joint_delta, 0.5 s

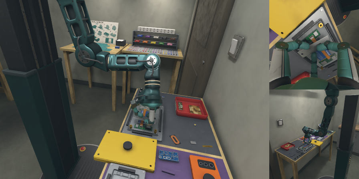R joints 0 7 89 -34 -86 -116, 421 -55 888, -12 3 -99, -39 92 8, 24, tips 0 -23 136, 14 8 134, -18 10 136. Torso joints 829. Base. Camera 456 -562 1305, -15 87 -48, 98 20 6

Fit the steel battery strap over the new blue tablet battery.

R407476496476533557485t500502499i501500501m504498498 B500500500
